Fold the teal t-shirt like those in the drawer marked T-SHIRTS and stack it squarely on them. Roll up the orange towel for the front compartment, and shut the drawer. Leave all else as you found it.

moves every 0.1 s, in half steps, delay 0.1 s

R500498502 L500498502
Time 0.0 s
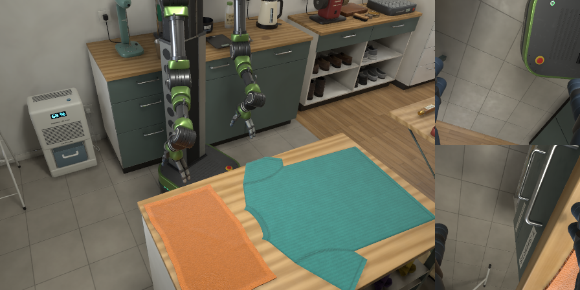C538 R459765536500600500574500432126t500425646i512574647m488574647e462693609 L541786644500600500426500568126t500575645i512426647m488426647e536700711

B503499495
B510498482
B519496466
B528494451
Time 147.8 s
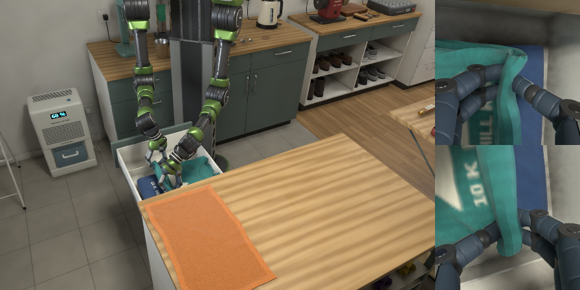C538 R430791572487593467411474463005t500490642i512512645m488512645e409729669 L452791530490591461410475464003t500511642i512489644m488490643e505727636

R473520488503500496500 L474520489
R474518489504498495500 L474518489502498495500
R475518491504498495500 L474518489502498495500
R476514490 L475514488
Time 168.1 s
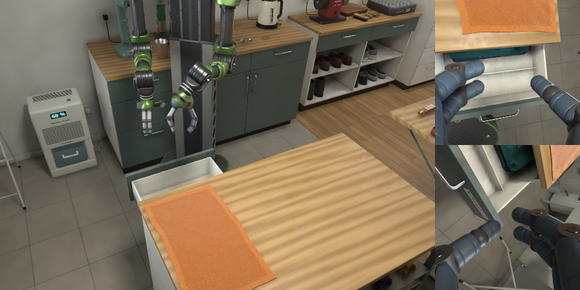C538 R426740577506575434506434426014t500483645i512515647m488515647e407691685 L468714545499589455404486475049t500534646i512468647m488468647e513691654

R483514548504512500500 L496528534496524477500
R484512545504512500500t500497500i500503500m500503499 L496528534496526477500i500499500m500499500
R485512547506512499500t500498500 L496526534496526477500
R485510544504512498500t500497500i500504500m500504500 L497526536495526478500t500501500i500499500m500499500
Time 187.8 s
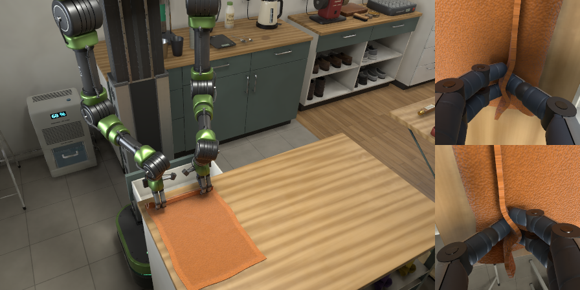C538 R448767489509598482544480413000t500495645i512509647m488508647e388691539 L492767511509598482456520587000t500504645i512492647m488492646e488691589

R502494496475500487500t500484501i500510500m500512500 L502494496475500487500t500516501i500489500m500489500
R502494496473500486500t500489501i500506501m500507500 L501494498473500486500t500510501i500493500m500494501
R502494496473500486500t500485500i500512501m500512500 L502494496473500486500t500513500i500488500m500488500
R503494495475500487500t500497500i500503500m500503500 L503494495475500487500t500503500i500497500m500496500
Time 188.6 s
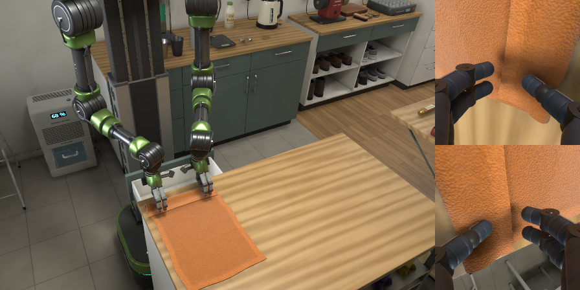C538 R449766486521588458540453421032t500474645i512524647m488523647e378690547 L493766508521588458460547579031t500525646i512477647m488477647e488690601

R504496493t500491500i500505500m500506500 L504496493t500507500i500494500m500494500
R504496493 L504496493t500506500
Ri500503500
Lt500503500
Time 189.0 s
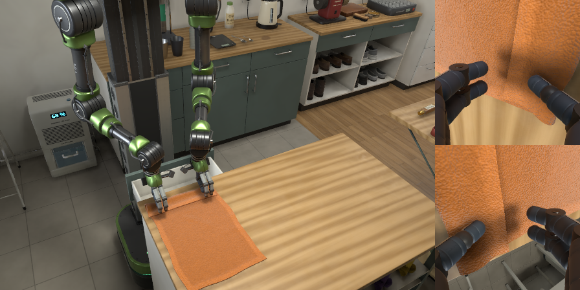C538 R450765484523587456539450423045t500467645i512529647m488529647e378690547 L494765506523587456461550577044t500532646i512471647m488471647e488690602

R500500500
Rt500499500 L499500502
hold
Rt500501500
R499496502502500501500t500500501i500501500m500501500 L499496502504500502500i500499500m500499500
R499486502509500505500 L499486502509500505500
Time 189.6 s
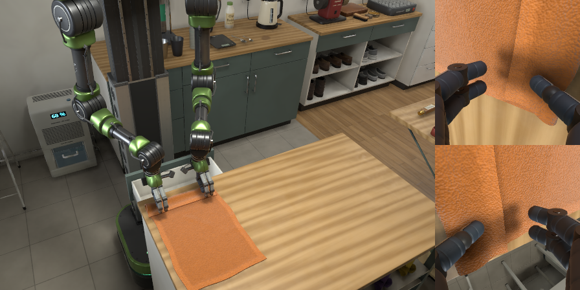C538 R450765484522587456539450422047t500466645i512530647m488530647e378690547 L494765506523587456461550577045t500533645i512470647m488470647e488690602

R496478507518500509500 L496478507518500509500
R493474514525500513500t500501500 L493474514525500513500t500499500
R487480525530500516500 L487480525528500515500
R484490532532500516500 L483490534532500516500
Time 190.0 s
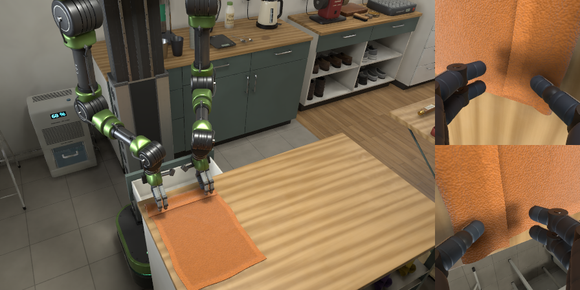C538 R449762486518592465541461418047t500466646i512531647m488531647e380690545 L493762508518592465458539582046t500533646i512469647m488469647e487691599

R481504537530500516500 L482504536530500516500
R482516536527500514500 L482516536527500514500
R485524528521500511500t500501500 L485526528521500511500
R490532520514500507500 L490530520514500507500
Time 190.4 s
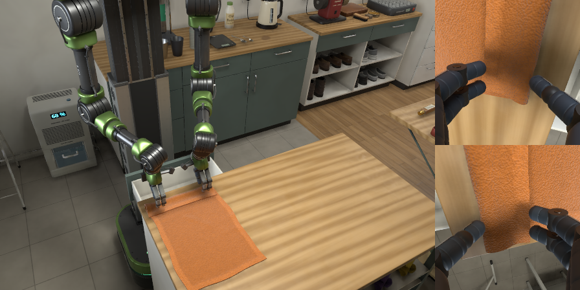C538 R446763492510598481544479413047t500467646i512531647m488531647e384691543 L490763514510598481456522587046t500532646i512469647m488469647e487691595

R495532511509500505500 L495532511509500505500
R497528505507500504500 L497528505507500504500
R498522504 L499522502
R499516502 L499516502
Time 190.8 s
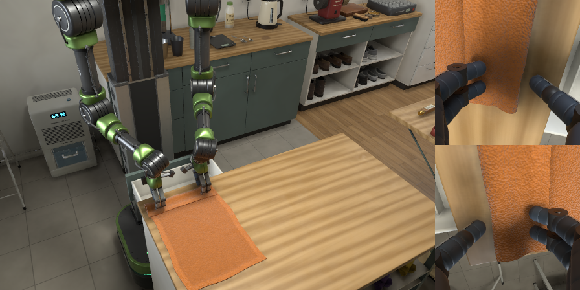C538 R445768493507599487545485412046t500468646i512531647m488531647e386691541 L489768516507599487455515588046t500532646i512469647m488469647e488691592

R499510502 L499510502
L499506502
R500506500
Rt500499500
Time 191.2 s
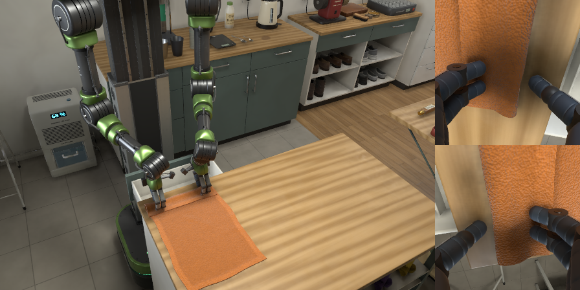C538 R445769494506599488545486412045t500469645i512531647m488531647e387691540 L489769516506599488455514588045t500531645i512469647m488469647e488691590

hold
Lt500501501
Ri500499500
R500504500496500498500t500505499i500495499m500496499 L500504500t500495499i500504499m500504499
R501504498t500513497i500490498m500490498 L501504498496500498500t500488497i500510498m500510498
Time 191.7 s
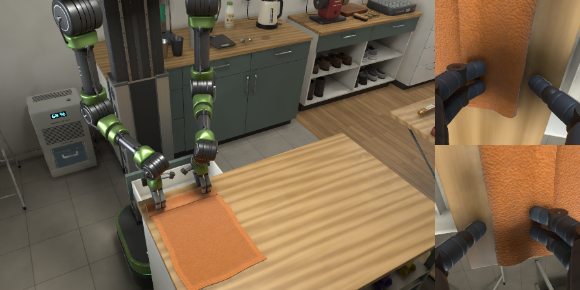C538 R445769494506599488545487412045t500468645i512531647m488531647e387691540 L489769516506599488455514588045t500531645i512469647m488469647e488691590

R502504496495500497500t500522493i500482495m500482495 L502504496495500497500t500478493i500518496m500518496
R503502495t500524491i500480494m500480494 L502502496t500476492i500520495m500520495
R502500496495500497500t500523490i500479493m500479493 L501500498496500498500t500476490i500522493m500522493
R501498498t500512497i500487497m500488498 L501498498496500498500t500487496i500514496m500514496
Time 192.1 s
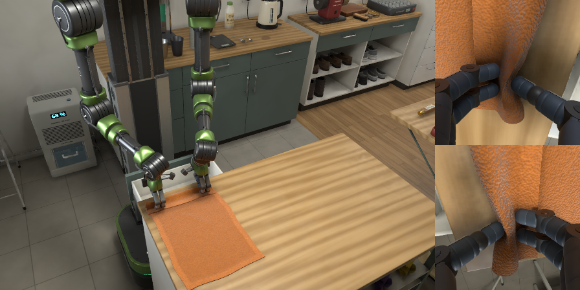C538 R446770493507599486545484412006t500491638i512514642m488514642e387691540 L490770515507599486455516588005t500509638i512486643m488487643e488691591

R501498498496500498500t500503502i500494500m500495501 L501498498495500497500t500496501i500507499m500506500
R502500496496500498500t500500503i500497501m500497501 L504500497t500499502i500504500m500503501
R502500496495500497500t500497503i500500501m500500501 L504500497495500497500t500503503i500501501m500500501
R502502496495500497500t500492504i500504502m500503502 L503500495495500497500t500508504i500497502m500495502
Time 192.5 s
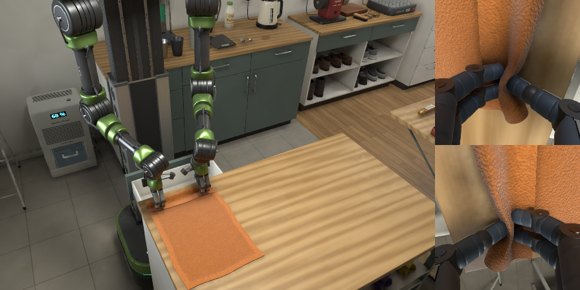C538 R446769492508598484545482412004t500491640i512512644m488512644e386691541 L490770514508598484456518588002t500508640i512488644m488490644e488691591

R502502496495500497500t500489504i500506502m500506502 L503500495495500497500t500511504i500494502m500492502
R502502496495500497500t500492504i500504502m500504502 L503500495495500497500t500509504i500495502m500494503
R502500496493500496500t500495503i500504502m500504502 L502500496493500496500t500506503i500496502m500495502
R502502496493500496500t500500501i500500501m500500501 L502500496493500496500t500500501i500500501m500500501
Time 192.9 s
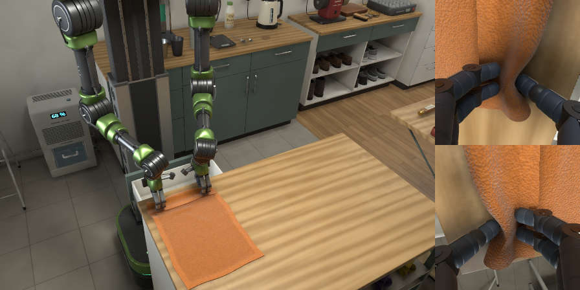C538 R447769491510598481544479413017t500482645i512516646m488516646e386691541 L491769513510598481456521587017t500517645i512484646m488484646e487691592

R502504496491500495500t500510496i500492497m500492497 L502502496491500495500t500490496i500508497m500508497
R503504495491500495500t500522490i500482493m500482493 L503504495491500495500t500478490i500518493m500518493
R503502495489500495500t500529483i500475488m500475488 L502502496489500495500t500470482i500525488m500524488
R502500496489500495500i500479490m500479490 L501500498489500495500t500477486i500520490m500519491
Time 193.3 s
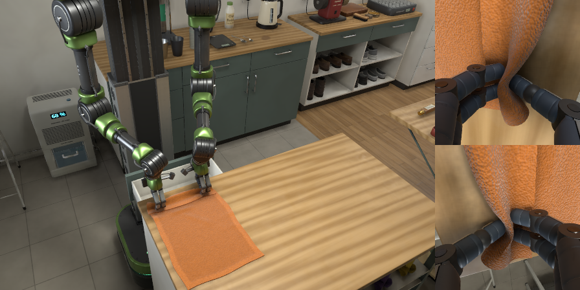C538 R447770490512596476544474414004t500490642i512510644m488511644e384691542 L491770512512596476457527586001t500509642i512489644m488491644e487691594

R500500500491500495500t500523487i500482492m500481492 Lt500480489i500518492m500516493
Rt500521488i500483492m500482492 Lt500482490i500517493m500515494
Rt500521489i500484493m500483493 L499500502498500499500t500482491i500516493m500514494
Rt500520490 L500500500t500483491i500515493
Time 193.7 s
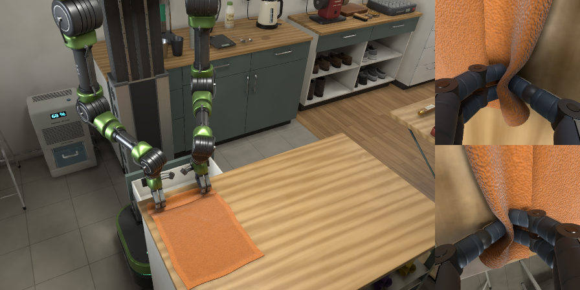C538 R447770490514595472543469415003t500490642i512509644m488510644e382691544 L491769512514595472457531585000t500508641i512490644m488492644e487691596

Rt500519490i500485493m500484493 Lt500484492i500514494m500512495
Rt500518491i500486494 Lt500485493i500513495m500511495
Rm500485494 Lt500487494i500512495m500510496
Rt500517492i500487495m500486495
R500494500502500501500t500516492i500488495m500487495 L500496500502500501500t500489495i500510496m500508497
R499486497505500503500 L501488498505500503500t500490496i500509497
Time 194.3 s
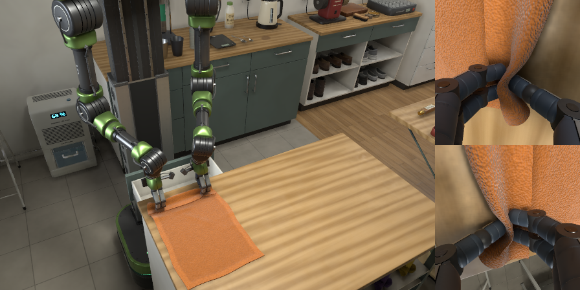C538 R447770490514595472543469415003t500490643i512509644m488510645e382691544 L491770512514595472457531585000t500509642i512490645m488492644e487691596

R501480494509500505500t500515493i500489495m500488495 L504480497509500505500t500491496m500507497
R502478492511500505500t500514494i500490496 L505478494511500505500t500491497i500508497m500507498
R504480488511500505500t500513494m500489496 L507478490511500505500t500492497m500506498
R506480485511500505500m500490496 L509480487511500505500t500493498i500506498m500505499
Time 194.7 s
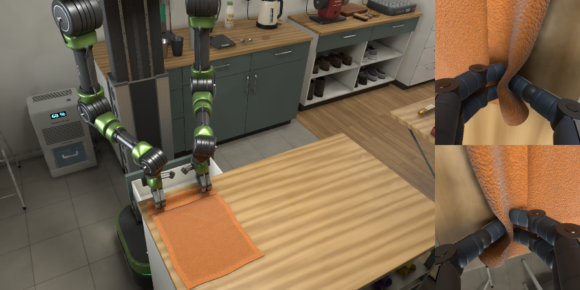C538 R448767489513596476544473414003t500489643i512509645m488510645e384691543 L492767512512596476457527586001t500509642i512490645m488491644e487691594

R507484481511500505500t500512495i500491497 L511484483511500505500t500495498i500505498m500504498
R509486478511500505500t500511495m500491496 L511486479511500505500t500497499i500504499m500503499
R510492476511502505500i500492497m500491497 L512492477509500505500t500499500i500503500m500501500
R510498476t500510496m500492497 L513496475507500504500t500500501i500502500m500500501
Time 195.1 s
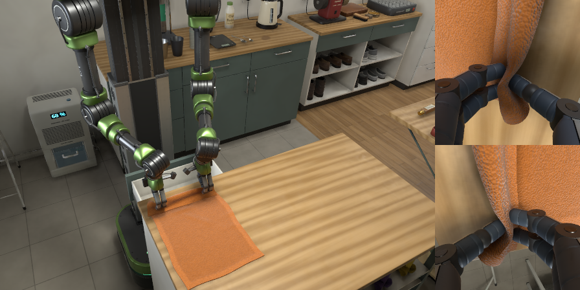C538 R449764486510598482544480413004t500489643i512509645m488510645e389691539 L493764509509598482456520587002t500509643i512490645m488491645e488691588

R512502477504500505500i500493497 L514502478t500501501i500501500
R511504479t500509497i500494498m500493498 L513506480504500502500
R509506482 L511506483
R508508484t500508497i500495498m500494498 L507508486m500500499
